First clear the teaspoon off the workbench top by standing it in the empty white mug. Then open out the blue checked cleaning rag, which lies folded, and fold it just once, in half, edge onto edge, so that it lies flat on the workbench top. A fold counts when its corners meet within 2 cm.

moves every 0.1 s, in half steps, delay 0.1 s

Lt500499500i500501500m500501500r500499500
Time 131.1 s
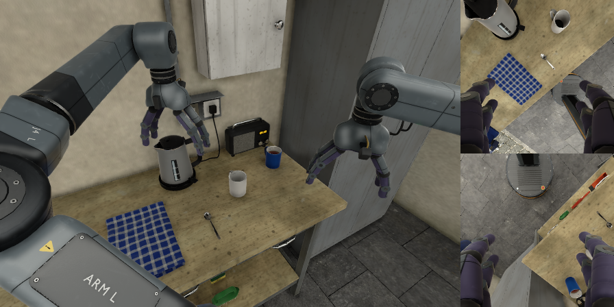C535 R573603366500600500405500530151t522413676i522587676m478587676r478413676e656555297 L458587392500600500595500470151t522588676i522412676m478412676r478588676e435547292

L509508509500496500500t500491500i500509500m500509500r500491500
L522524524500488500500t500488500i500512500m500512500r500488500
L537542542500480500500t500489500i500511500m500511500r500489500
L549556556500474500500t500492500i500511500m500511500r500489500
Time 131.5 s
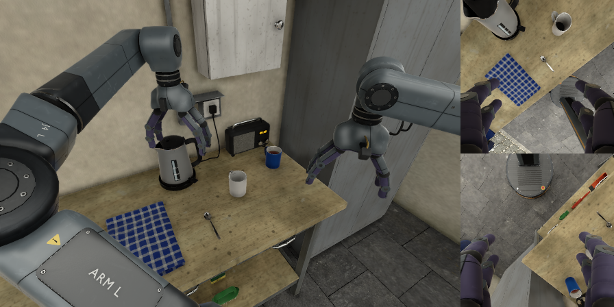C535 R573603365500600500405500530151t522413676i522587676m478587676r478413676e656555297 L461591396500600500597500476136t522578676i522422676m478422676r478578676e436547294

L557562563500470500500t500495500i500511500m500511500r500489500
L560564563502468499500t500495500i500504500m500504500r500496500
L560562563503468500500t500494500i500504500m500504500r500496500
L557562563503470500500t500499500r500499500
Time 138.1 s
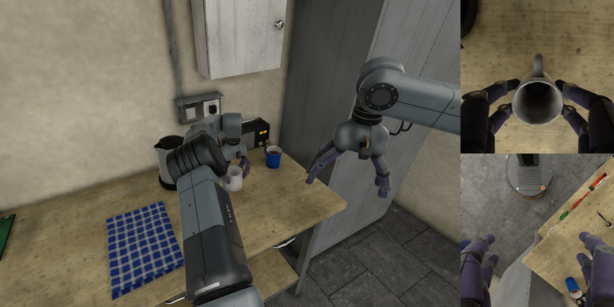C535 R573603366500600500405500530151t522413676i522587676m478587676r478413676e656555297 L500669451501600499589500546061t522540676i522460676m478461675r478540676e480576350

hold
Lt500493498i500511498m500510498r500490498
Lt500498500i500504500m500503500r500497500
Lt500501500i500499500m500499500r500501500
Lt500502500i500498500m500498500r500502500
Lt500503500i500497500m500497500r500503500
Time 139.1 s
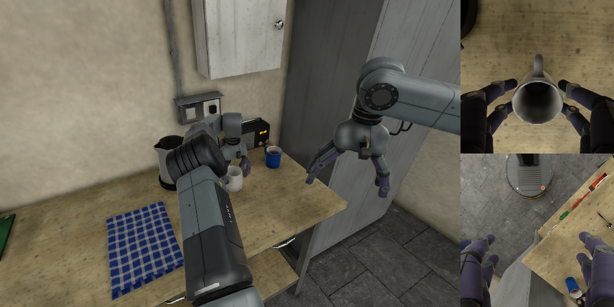C535 R573603366500600500405500530151t522413676i522587676m478587676r478413676e656555297 L500669451500600500589500546084t522552676i522449676m478450676r478551676e480575350

hold
hold
Lt500501500
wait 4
L500500500
hold
hold
hold
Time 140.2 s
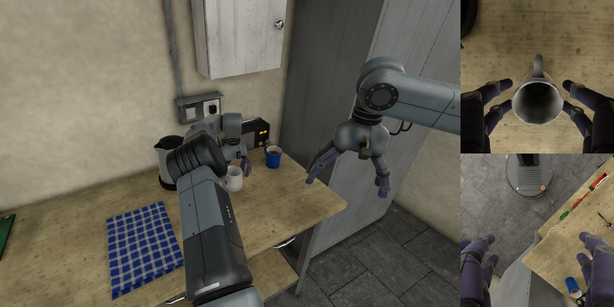C535 R573603366500600500405500530151t522413676i522587676m478587676r478413676e656555297 L500669451500600500589500546091t522556676i522445676m478445676r478555676e481576350

Lt500502501i500498501m500498501r500502501
Lt500510502i500490502m500490502r500510502
Lt500521502i500479502m500479502r500521502
Lt500527500i500473500m500473500r500527500
Lt500518499i500477498m500477498r500523498
Lt500513498
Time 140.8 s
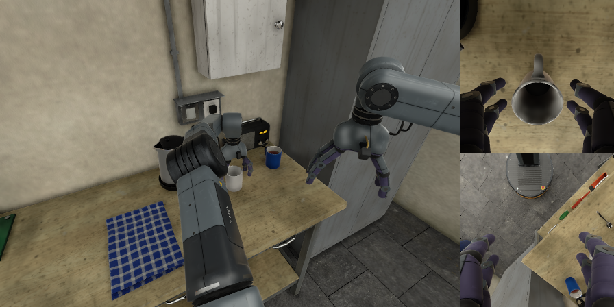C535 R573603366500600500405500530151t522413676i522587676m478587676r478413676e656555297 L500669451500600500589500546131t522576678i522426678m478426678r478575678e481576350

hold
hold
Lt500500499
L500488500t500486500i500508500m500508500r500492500
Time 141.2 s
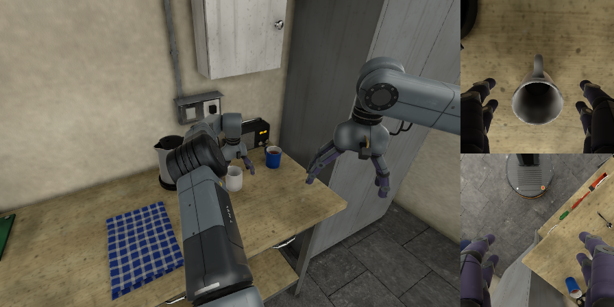C535 R573603366500600500405500530151t522413676i522587676m478587676r478413676e656555297 L500669451500600500589500546151t522589676i522413676m478413676r478587676e481576350

L500464500t500487500i500512500m500512500r500488500
L500436500t500489500i500511500m500512500r500489500
L499412496t500494499i500510499m500511499r500490499
L498412477t500495500i500511500m500511500r500489500
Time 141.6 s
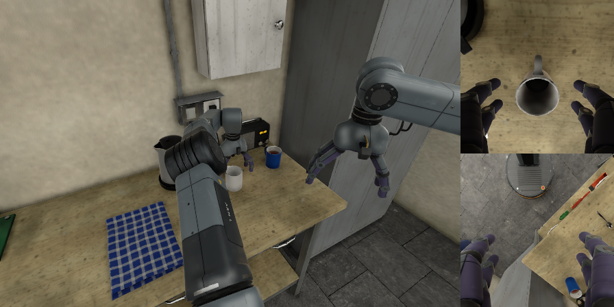C535 R573603366500600500405500530151t522413676i522587676m478587676r478413676e656555297 L500659451501600500589500546131t522575676i522425676m478425676r478576676e480570348

L492434444t500495500i500511500m500511500r500489500e443442457
L484466418t500494500i500512500m500512500r500488500e421446443
L483492407500500500500t500493500i500511500m500512500r500489500e420452436
L483510400t500492500i500511500m500512500r500489500e425464436
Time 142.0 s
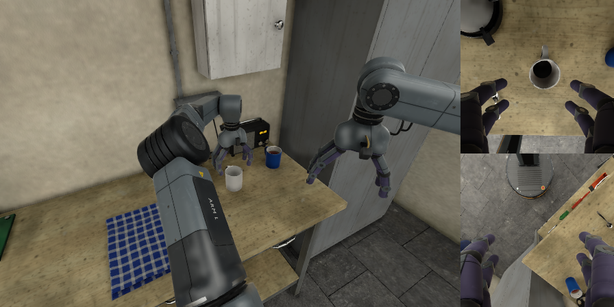C535 R574603366500600500405500530151t522413676i522587676m478587676r478413676e656555297 L498647441500600500589500546113t522569676i522436676m478437676r478564676e469560340

L484516398t500492500i500512500m500512500r500488500e428474436
L485520400t500491500i500512499m500512497r500488500e434484439
L484526401t500491500i500512494m500512492r500488495e438492441
L479534402t500491500i500512487m500512486r500488488e441502441
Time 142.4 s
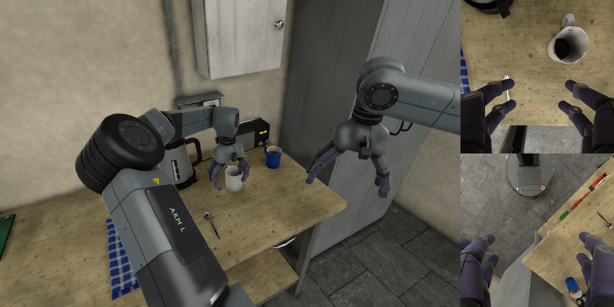C535 R574603366500600500405500530151t522413676i522587676m478587676r478413676e656555297 L494651416500600501589499546086t522557676i522452676m478454674r478548676e449553322

L479538405t500491500i500513482m500512483r500487481e445508443
L480542406t500489494i500511486m500511488r500489485e448512444
L480542406t500488489i500510492m500510494r500490491e453512445
L482548412t500488484i500508497m500508498r500491497e460514450
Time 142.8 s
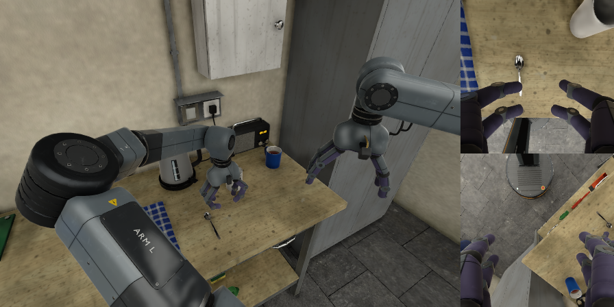C535 R573603366500600500405500530151t522413676i522587676m478587676r478413676e656555297 L490659395501600501589499546057t522545673i522468658m478469657r478532658e437555308

L484560423t500488485r500494499
L487570440t500490490
L492568469t500492496
L497558490t500494499
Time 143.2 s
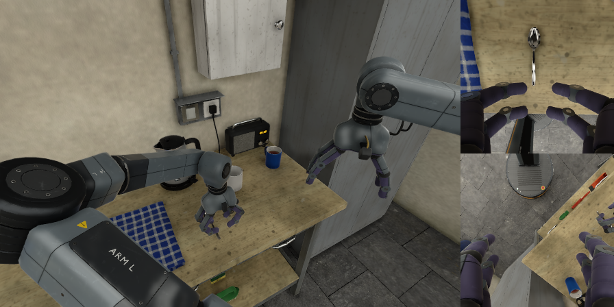C535 R573603365500600500405500530151t522413676i522587676m478587676r478413676e656555297 L487673380500600501589499546036t522530656i522475656m478475656r478525656e432559303

L500544497t500505504i500504499m500503499r500496499
L500526500t500498500i500501500m500500499r500499500
Lm500499500
Lm500499500
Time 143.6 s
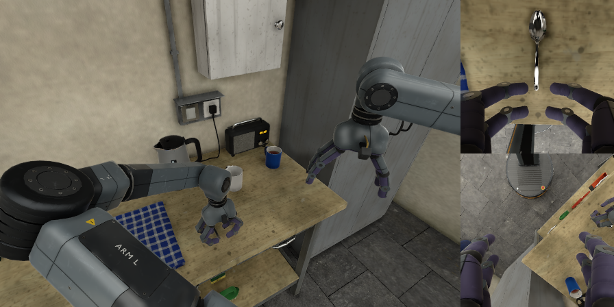C535 R573603366500600500405500530151t522413676i522587676m478587676r478413676e656555297 L487681380500600500589500546034t522530658i522477655m478477656r478523656e432561306

Lr500501500
Li500499500
L500502500
L500506500
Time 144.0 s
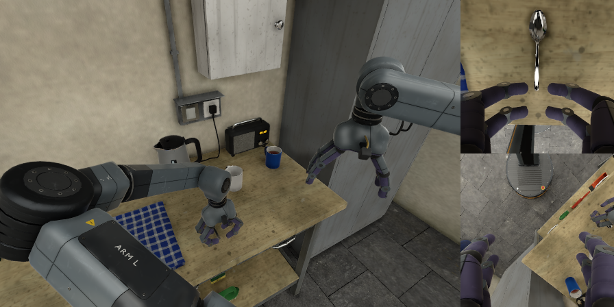C535 R573603366500600500405500530151t522413676i522587676m478587676r478413676e656555297 L487681379500600500589500546030t522525656i522476656m478476656r478524656e432561306

L497510500
L497510500501498502500
L498510501
L498510501
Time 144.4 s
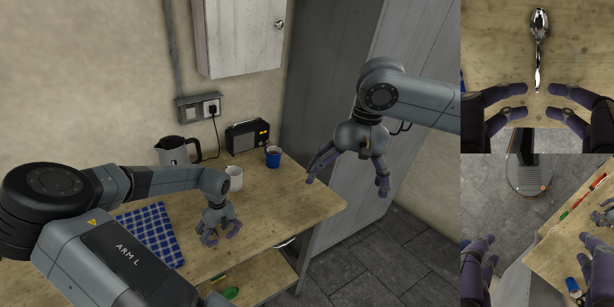C535 R573603366500600500405500530151t522413676i522587676m478587676r478413676e656555297 L486683379500600500588500547030t522525656i522475656m478476656r478524656e432562307

L500510500
L500508500
L500508500
L500508500
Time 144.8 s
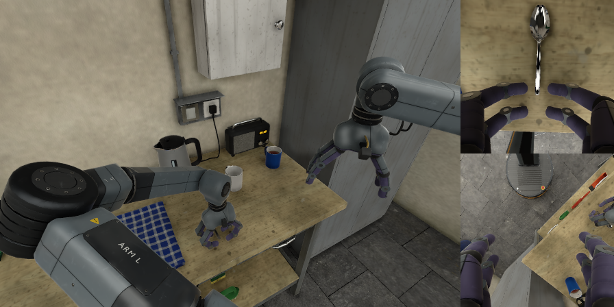C535 R573603366500600500405500530151t522413676i522587676m478587676r478413676e656555297 L486685380499600500588500547030t522525656i522475656m478476656r478524656e432563308

L502508499
L502508499
L500508500
L500508500
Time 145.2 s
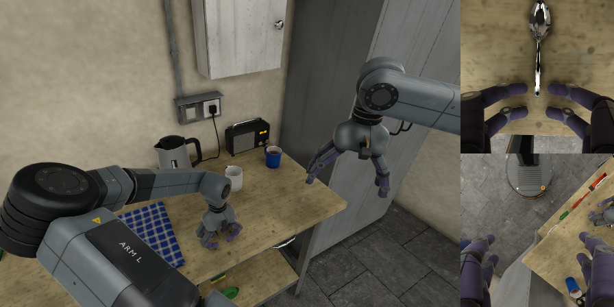C535 R573603366500600500405500530151t522413676i522587676m478587676r478413676e656555297 L486687380499600500588500547030t522525656i522475656m478476656r478524656e432564309

L500510500
L500510500
L500500500
hold
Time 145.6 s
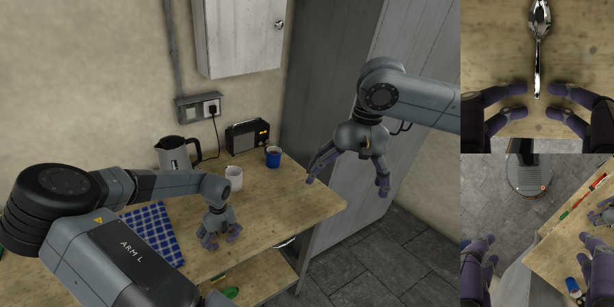C535 R574603365500600500405500530151t522413676i522587676m478587676r478413676e656555297 L486689380500600501588500547030t522525656i522475656m478476655r478524655e432564309

L500500500
hold
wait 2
Lt500496500i500503500m500503500r500497500
Lt500495500i500505500m500504500r500495500
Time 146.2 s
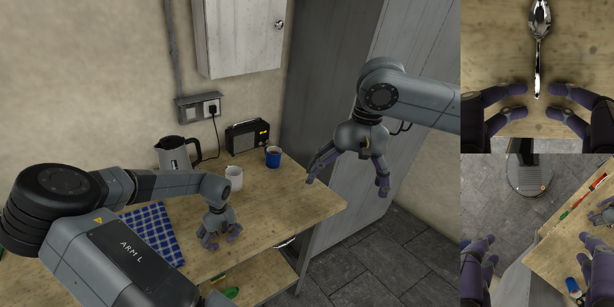C535 R573603366500600500405500530151t522413676i522587676m478587676r478413676e656555297 L486688380500600501588500547030t522525656i522475656m478476655r478524656e432564309

Lt500495500m500504500
L499500498t500497500i500505500m500504500r500495500
Lt500497500i500505500m500504500r500495500
Li500505500m500504500
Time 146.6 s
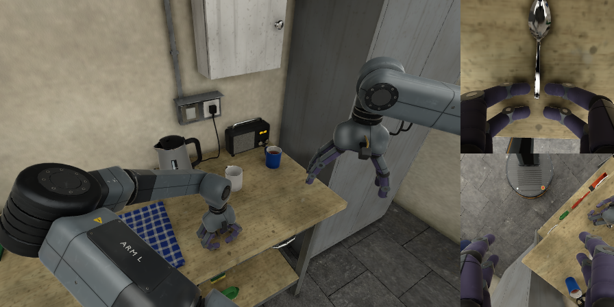C535 R573603366500600500405500530151t522413676i522587676m478587676r478413676e656555297 L486688380499600501588500547019t522519656i522481656m478480655r478519656e432564309

L500500500t500497500i500505500m500504500r500495500
Lt500497500i500505500m500504500r500495500
Lt500496500i500505500m500504500
Lt500496500i500505500m500504500r500495500
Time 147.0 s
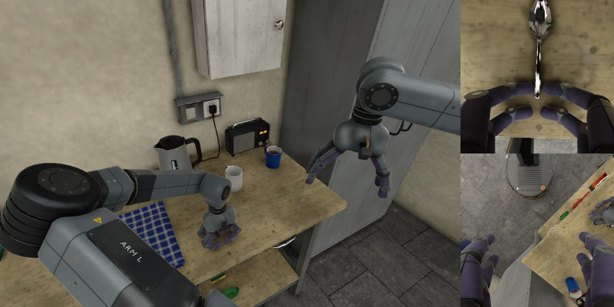C535 R573603366500600500405500530151t522413676i522587676m478587676r478413676e656555297 L486688380499600501588500547011t522516656i522486656m478484655r478514656e432564309

Lt500496500i500505500m500504500r500495500
Lt500496500i500505500m500504500
Lt500499500i500501500m500504500r500496500
Lt500501500i500500499m500504501
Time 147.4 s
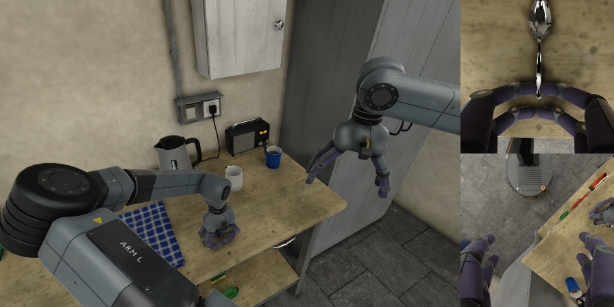C535 R573603366500600500405500530151t522413676i522587676m478587676r478413676e656555297 L486688380499600501588500547003t522512656i522490656m478489655r478508656e432564309

L500502500t500500499i500501499m500502500r500500501
Lt500497498i500504498m500502498r500498498
Lt500496498i500506497m500503497r500496497
hold
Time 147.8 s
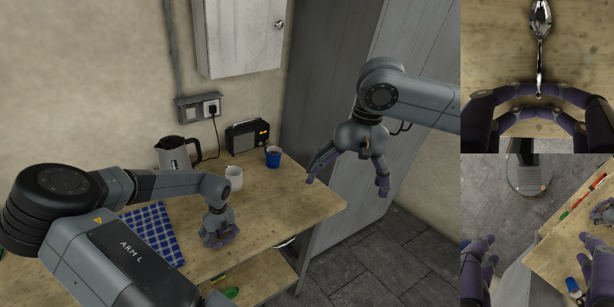C535 R573603366500600500405500530151t522413676i522587676m478587676r478413676e656555297 L486688380499600500588500547003t522512656i522490656m478491656r478508656e432564309

Lm500503498
L500500500
hold
hold
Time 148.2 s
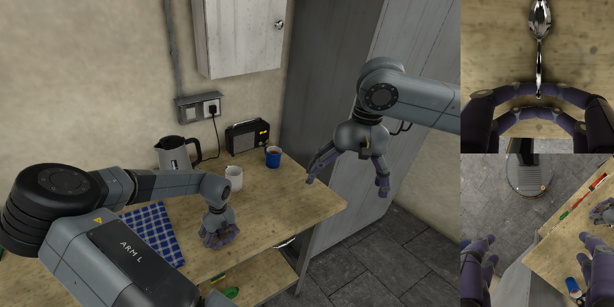C535 R573603366500600500405500530151t522413676i522587676m478587676r478413676e656555297 L486688380499600501588500547002t522512656i522490656m478491655r478507655e432564309

L500492500
L500486500
L500482500
L500480500t500496498i500507496m500504498r500495498
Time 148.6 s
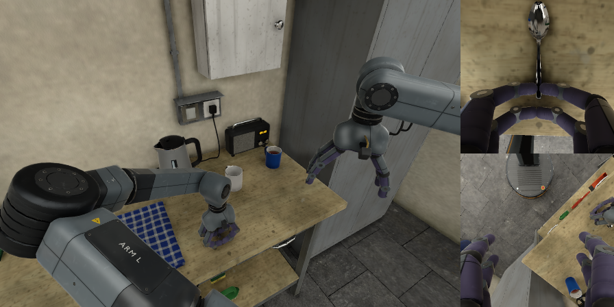C535 R573603366500600500405500530151t522413676i522587676m478587676r478413676e656555297 L486686380499600501588500547002t522512656i522491656m478491655r478507655e432563308

L500476500499498498500
L500470500498496494500i500506497m500503498r500497498
L500454500497492492500
L500436500497488490500
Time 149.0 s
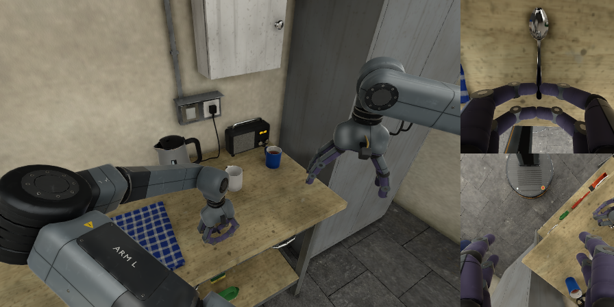C535 R573603366500600500405500530151t522413676i522587676m478587676r478413676e656555297 L486680380502600500587498549002t522512656i522491656m478491655r478506655e431562305

L498416501498484487500
L498404501496480483500
L501402512494478482500
L505408524494478482500
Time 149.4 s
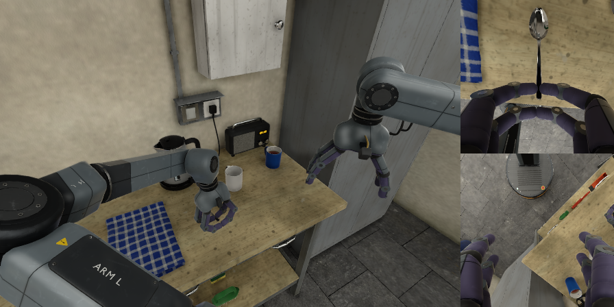C535 R573603365500600500405500530151t522413676i522587676m478587676r478413676e656555297 L486658381516599499577488562002t522512656i522491656m478491655r478507655e428558294

L506426533495476479500e497502492
L507444537494474477500
L507456541493474476500
L509460547495474476500
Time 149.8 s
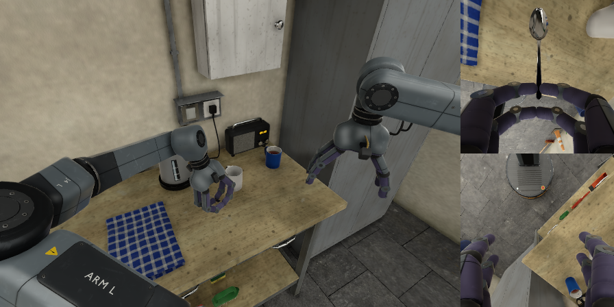C535 R573603366500600500405500530151t522413676i522587676m478587676r478413676e656555297 L488645388530595499564481575002t522512656i522491656m478491655r478507655e427559293

L510462552495472476500
L513460552495472476500
L514464554495472476500
L513466557495472476500
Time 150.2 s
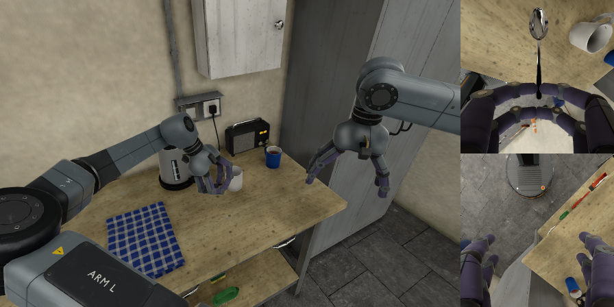C535 R573603366500600500405500530151t522413676i522587676m478587676r478413676e656555297 L491636399547588503542475587002t522512656i522491656m478491655r478507655e426565296

L514470558495472476500
L514474558497472475500
L513480557497472475500
L513486552495472476500
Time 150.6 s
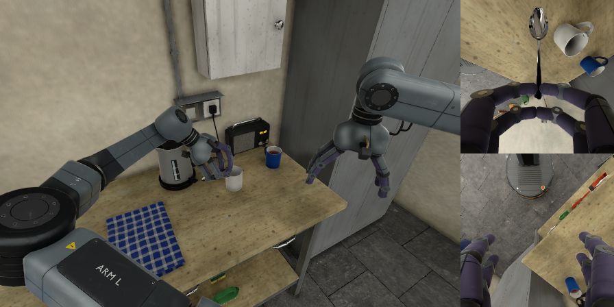C535 R573603366500600500405500530151t522413676i522587676m478587676r478413676e656555297 L495630412561579511518473595002t522512656i522491656m478491655r478507655e426570302

L513490550497472478500
L513492552498472477500
L514494554497472475500
L514496554497472475500
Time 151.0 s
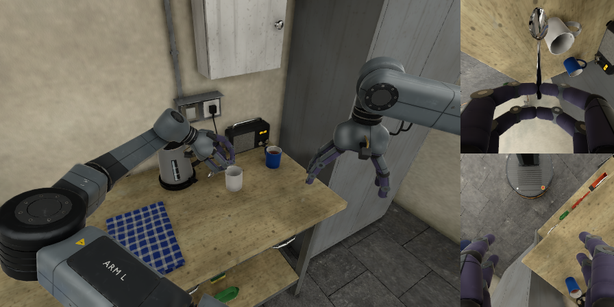C535 R573603366500600500405500530151t522413676i522587676m478587676r478413676e656555297 L498627426572566523490477597002t522512656i522491656m478491655r478507655e427575307

L515498556497472475500
L517498554495472476500
L517498554497472478500
L517496554498472477500
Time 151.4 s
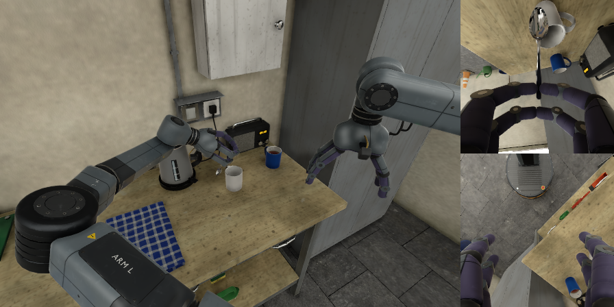C535 R573603366500600500405500530151t522413676i522587676m478587676r478413676e656555297 L501626437576555535469483594002t522512656i522491656m478491655r478507655e428577310

L515496553497470475500
L515496553495470476500
L514498547498476480500
L515498538498480484500
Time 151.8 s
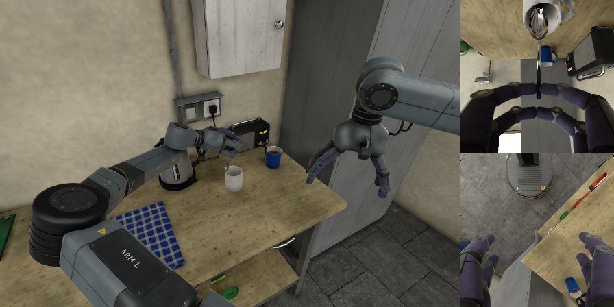C535 R573603366500600500405500530151t522413676i522587676m478587676r478413676e656555297 L505625451576542550447495584002t522512656i522491656m478491655r478507655e431579315

L511498529499484488500
L508498519500490493500
L503498508499494496500
hold
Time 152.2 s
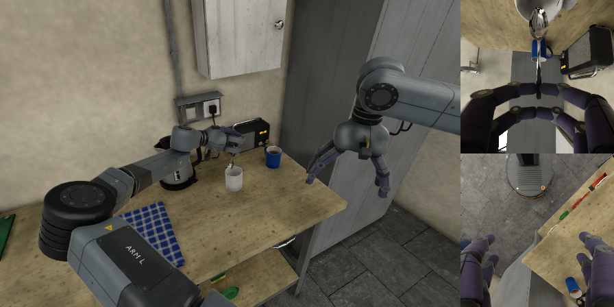C535 R573603366500600500405500530151t522413676i522587676m478587676r478413676e656555297 L506625456574538556440500580002t522512656i522491656m478491655r478507655e432580317

hold
L502500499
hold
hold
L502514499
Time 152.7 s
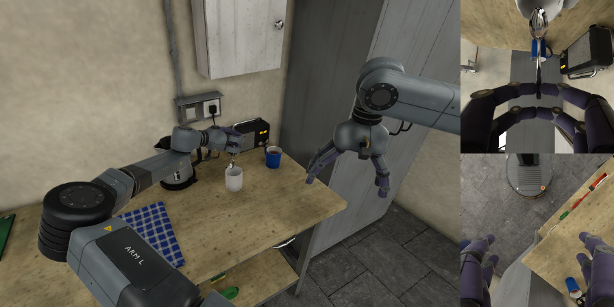C535 R573603366500600500405500530151t522413676i522587676m478587676r478413676e656555297 L506625456574537556439500579002t522512656i522491656m478491655r478507655e431580316

L502530496503500500500
L502548496
L502558499
L502564499
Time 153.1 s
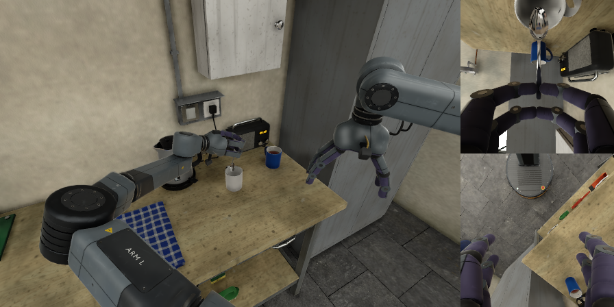C535 R573603366500600500405500530151t522413676i522587676m478587676r478413676e656555297 L506633456574537557439499579002t522512656i522491656m478491655r478507655e431584317

L502562499
L500556500
L499546498e507502510
L500536497e508496511
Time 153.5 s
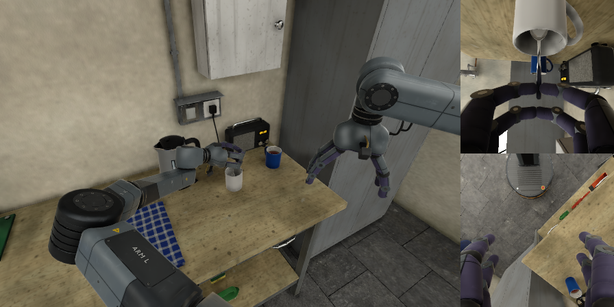C535 R573603366500600500405500530151t522413676i522587676m478587676r478413676e656555297 L506646456574537557439499580002t522512656i522491656m478491655r478507655e433587320

L502526499e507498510
L502520499e506500508
L500514500e505494504
L500506500e503498505
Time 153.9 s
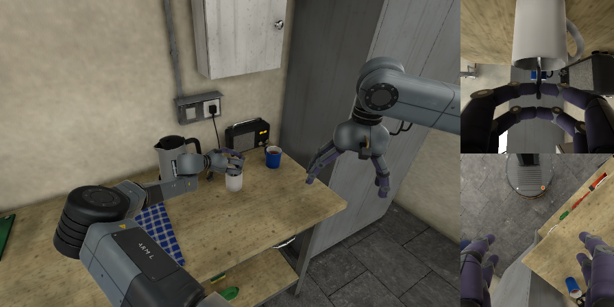C535 R573603366500600500405500530151t522413676i522587676m478587676r478413676e656555297 L507652455574537557439499580002t522512656i522491656m478491655r478507655e434586321

hold
hold
hold
Lt500497498i500504498m500502499r500497499
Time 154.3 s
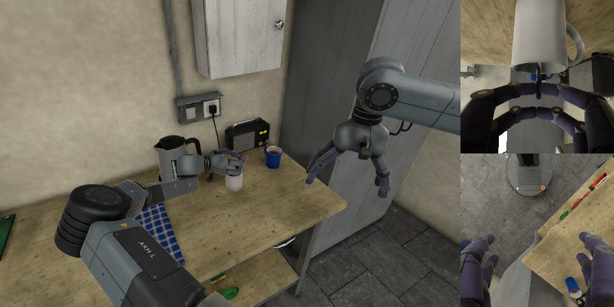C535 R573603366500600500405500530151t522413676i522587676m478587676r478413676e656555297 L506652456574537557439499579002t522512656i522491656m478491655r478507655e434586322

Lt500499500i500501500m500501500r500499500
Lt500501500i500499500m500499500r500501500
Lt500503500i500498500m500498500r500502500
Lt500504500i500496500m500497500r500504500
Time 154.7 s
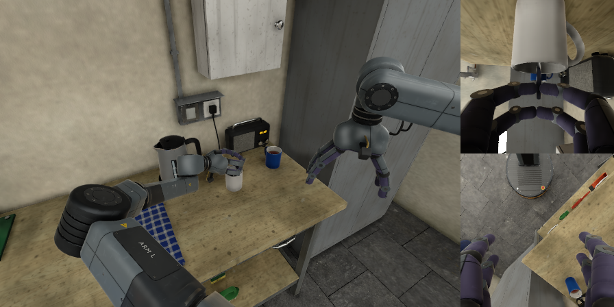C535 R573603366500600500405500530151t522413676i522587676m478587676r478413676e656555297 L507652456574537557439499579003t522513656i522491656m478490655r478508655e434586322

Lt500508500i500490500m500492500r500510500
Lt500511501i500486500m500487501r500515501
Lt500508500m500488501
Lr500509501
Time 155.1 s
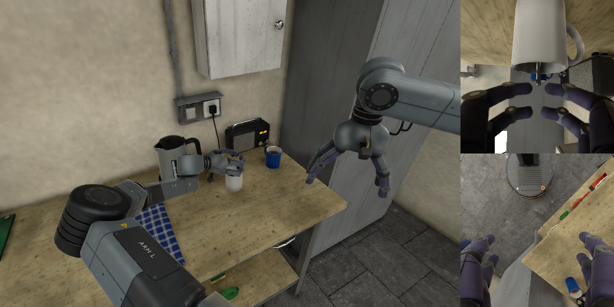C535 R573603366500600500405500530151t522413676i522587676m478587676r478413676e656555297 L507652456574537557439499579023t522522657i522480656m478481655r478519656e434586322

Lt500501499r500504500
hold
hold
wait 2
Rt500508500i500492500m500492500r500508500 L491488491t500507500i500493500m500492500r500508500
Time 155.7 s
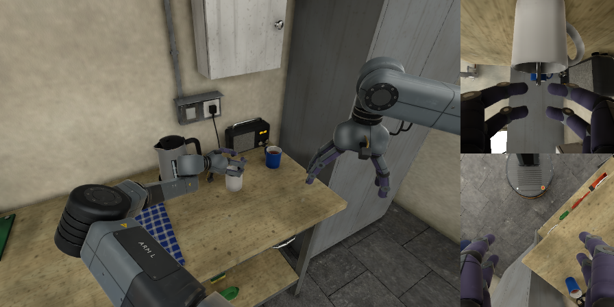C535 R573603366500600500405500530151t522413676i522587676m478587676r478413676e656555297 L507652456574537557439499579030t522525656i522475656m478476656r478524656e434586322

Rt500512500i500488500m500488500r500512500 L481476484t500511506i500484511m500484511r500516511
Rt500511500i500489500m500489500r500511500 L469462478t500518517i500478519m500478519r500522519
Rt500508499i500490499m500490499r500510499 L463452472t500523519i500473518m500474518r500526518
Rt500506500i500489500m500489500r500511500 L462450471t500526513i500473510m500473510r500526510e468516452
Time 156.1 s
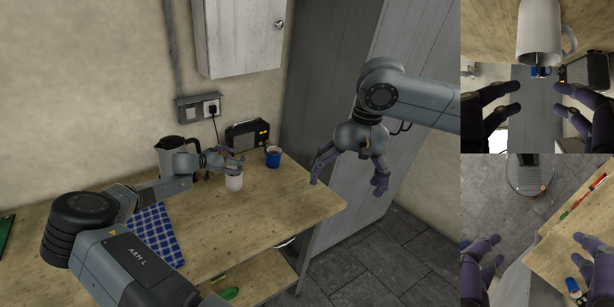C535 R573603366500600500405500530129t522425676i522574676m478574676r478426676e656555297 L500645451573537557439499579072t522544671i522452673m478453673r478548673e429586314

Rt500505500i500489500m500489500r500511500 L466456473t500527505i500474503m500473503r500526503e469536453
Rt500506500i500488500m500488500r500512500 L478476483t500530500i500473500m500473500r500527500
Rt500507500i500489500m500489500r500511500 L491492494t500521499i500479499m500479499r500521499
Rt500508500i500489500m500489500r500511500 Lt500512499
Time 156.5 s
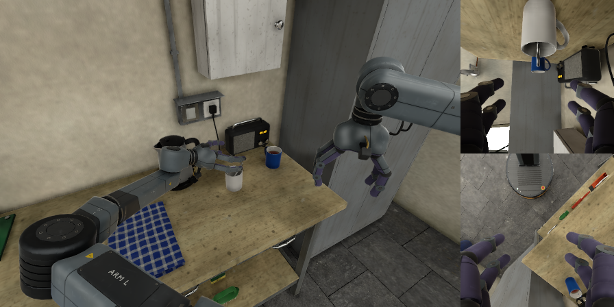C535 R573603366500600500405500530107t522433676i522560676m478560676r478440676e656555297 L495639447573537557439499579139t523579676i522420677m478420676r478579676e424591307

Rt500508500i500488500m500488500r500512500 Lt500507500
Rt500509500i500488500m500488500r500512500 L502498499r500502500
Rt500509500i500488500m500488500r500512500 Lt500502500
Rt500509500i500488500m500488500r500512500
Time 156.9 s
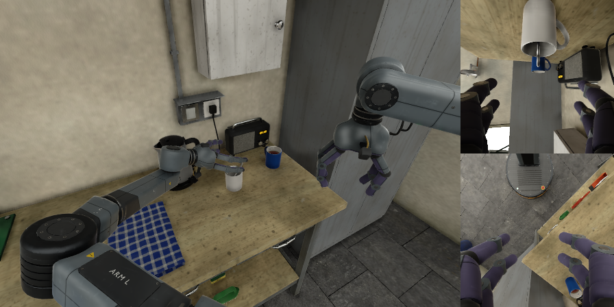C535 R573603366500600500405500530083t522444676i522546676m478546676r478454676e656555297 L496639447574537557439499579151t523586676i522416676m478416676r478585676e424591307

Rt500509500i500488500m500488500r500512500 L502500499
Rt500511500i500488500m500488500r500512500 L503498498502502503500
Rt500512500i500495500m500495500r500505500 L502498496503504505500
Rt500512500i500495500m500495500r500505500 L501498494503504505500
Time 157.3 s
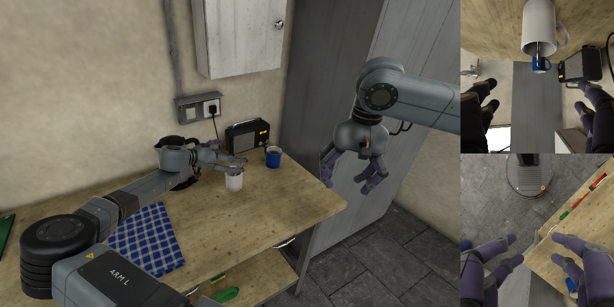C535 R573603366500600500405500530058t522457676i522534676m478534676r478466676e656555297 L496638447574538556440497580150t523585676i522416676m478416676r478585676e424591307

Rt500512500i500497500m500497500r500503500 L503496493505506507500
Rt500505499i500489498m500489498r500511498 L504496492506508508500e501492502
Rt500502500i500498500m500498500r500502500 L504496492506508508500e500488497
Rt500505499i500494499m500494499r500506499 L503496490506508508500e499490496
